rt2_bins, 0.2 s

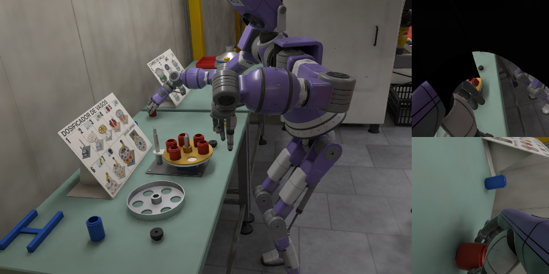R 597 -528 38, 57 -35 -74, 52 85 0, 42, tips 15 17 125, 24 74 126, 7 72 126, -10 40 66. L 330 419 262, 0 0 -100, 0 100 0, 51, tips 15 -14 125, 24 -80 125, 6 -80 126, -10 -40 66. Base. Camera 476 1312 713, -8 -90 -43, -99 13 -8

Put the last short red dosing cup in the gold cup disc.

0 128 128 128 128 128 128 189 129 136 127 127 125 127 128 128 127 128 128 127 128 128 128 128 128 128 118 128 128 128 128 128 128 128 128 128 128 128 128 128 128 128
